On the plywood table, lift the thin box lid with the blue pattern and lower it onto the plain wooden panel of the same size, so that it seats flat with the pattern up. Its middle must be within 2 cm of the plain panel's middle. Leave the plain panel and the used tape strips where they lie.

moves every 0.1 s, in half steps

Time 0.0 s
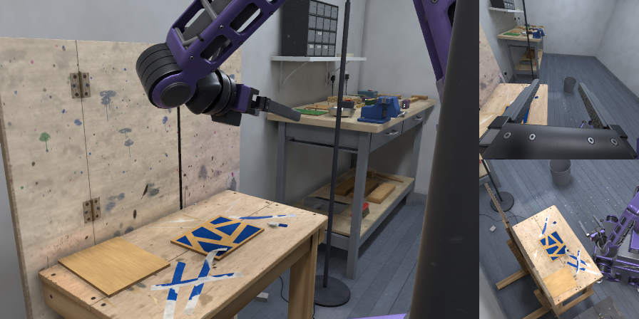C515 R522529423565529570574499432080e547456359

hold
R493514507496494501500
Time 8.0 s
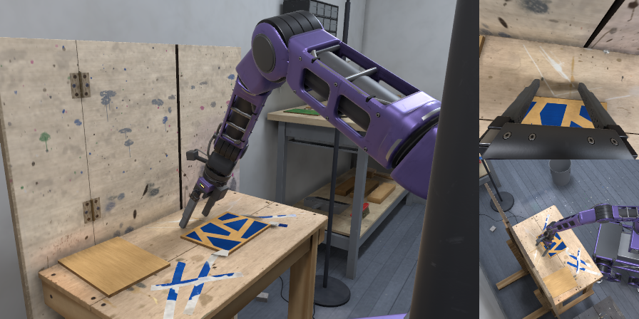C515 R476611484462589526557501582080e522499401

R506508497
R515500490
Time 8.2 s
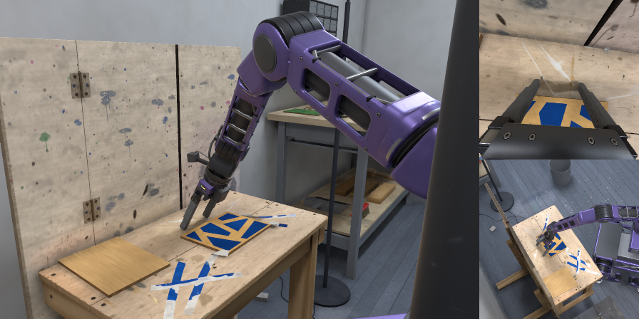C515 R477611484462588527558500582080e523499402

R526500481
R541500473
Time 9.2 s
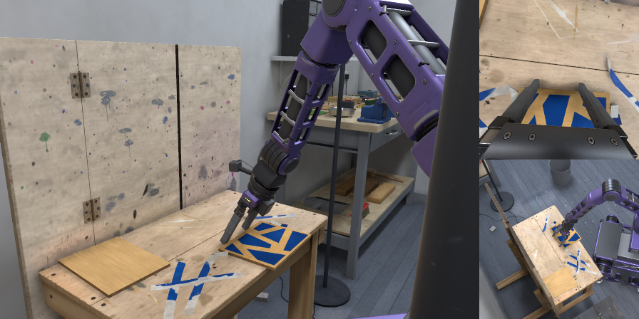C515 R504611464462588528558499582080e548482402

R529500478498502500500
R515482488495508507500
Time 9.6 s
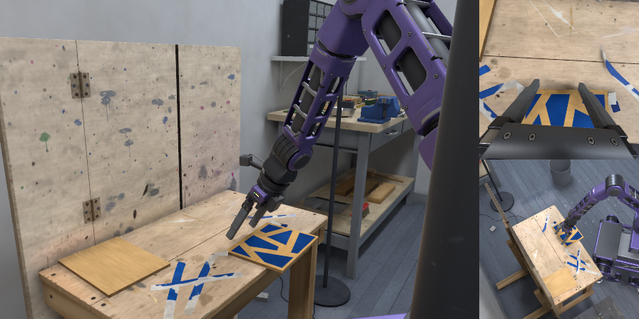C515 R507606462458586528563506577080e554478400

R508454497491524523500
R517458492489526526500
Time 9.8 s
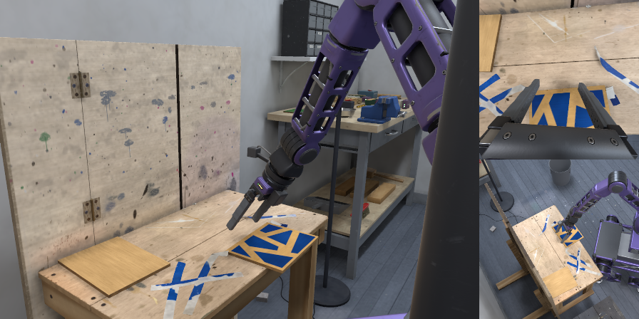C515 R508601462453583529570515570080e558475399

R525464489489526528500
R530470486489524528500
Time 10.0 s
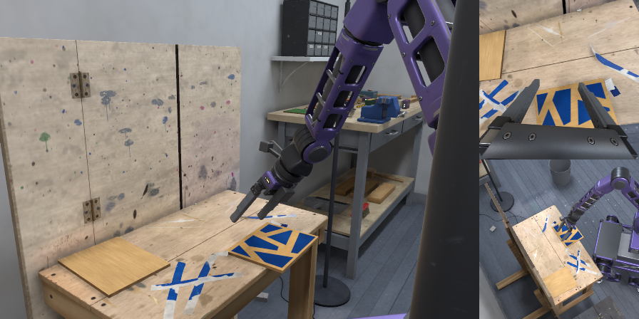C515 R511597461448579531574525562080e564473397

R536474483489524528500
R540478481491526525500
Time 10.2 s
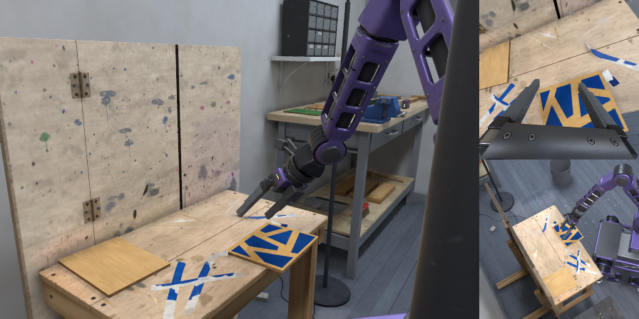C515 R515594459443575533577534554080e568471395

R546484480491526525497
R548488478489526526500
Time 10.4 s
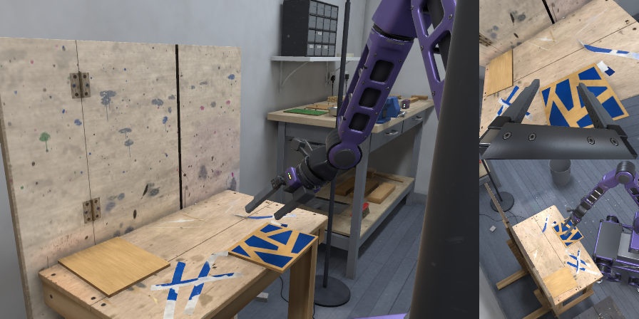C515 R520592456440571537578543545077e572470394

R550490478489524528500
R552492477489524528500
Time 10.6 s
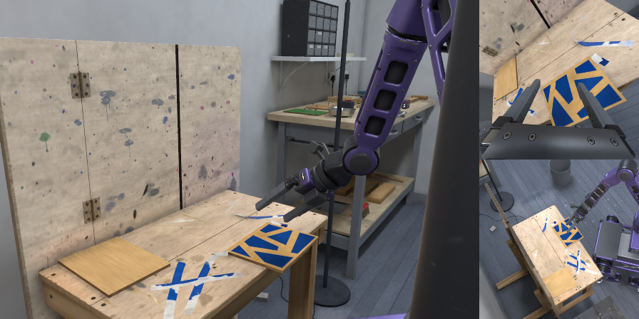C515 R525591454436566540577553536077e576469393

R554496477489526526500
R553500475489526526500
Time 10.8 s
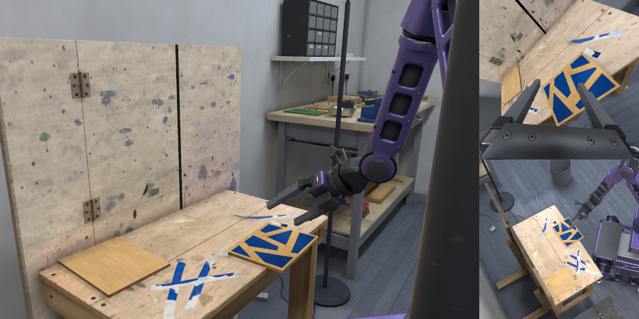C515 R531591451434561544575561526077e579469392

R552502477491526525500
R550504480489526526500
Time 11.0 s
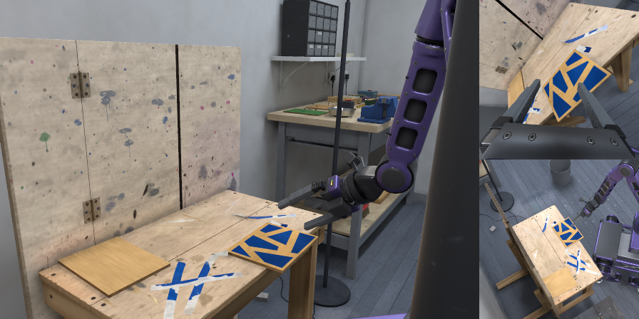C515 R537591449433557548570569516077e584470393

R548508480489524526500
R546512482489524528500
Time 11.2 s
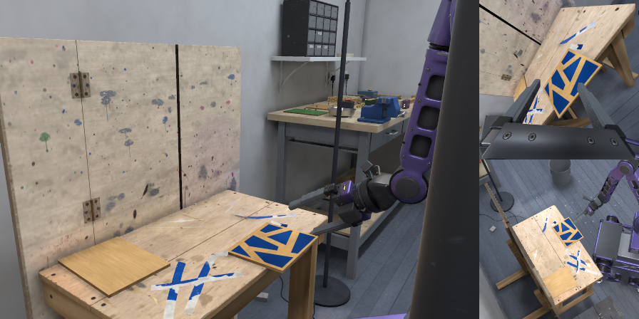C515 R541591447433553551566575509077e588472394

R540514485491526527500
R532518486491526525500
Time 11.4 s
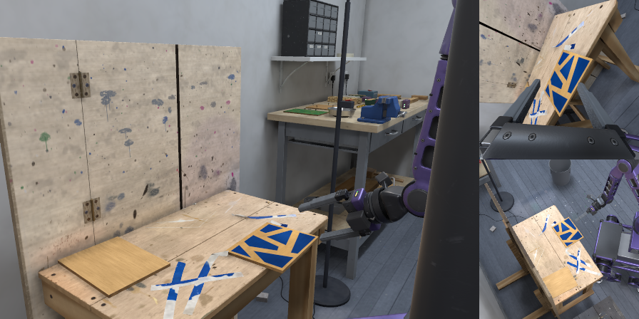C515 R546593445433547558556583498077e593475396

R529524490489526526500
R524528495489526526500
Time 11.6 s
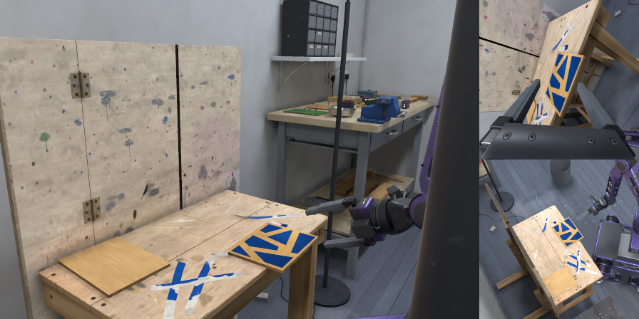C515 R549596444435543562547587489077e597479399

R516532498491524525497
R506532501493522523500
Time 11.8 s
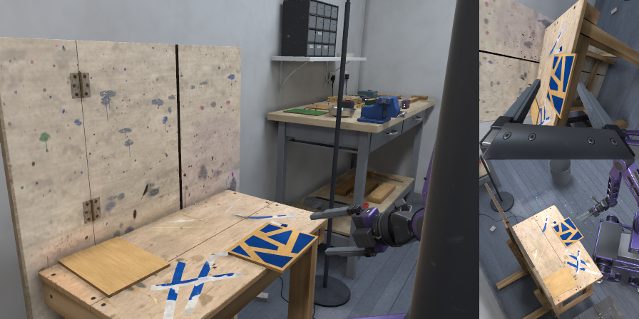C515 R550599444437539567538591483074e602485402

R502528504492518517500
R500516502495510509500
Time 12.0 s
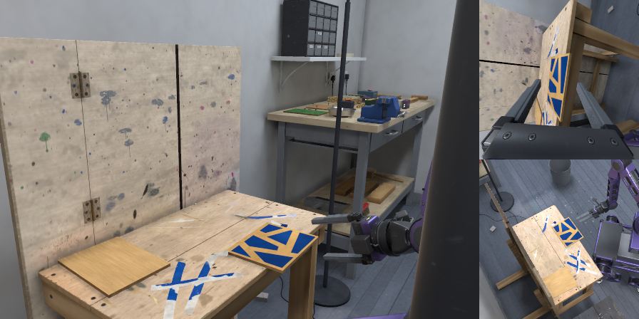C515 R550602444438537569532592478074e604491405

R500506500
R500502500
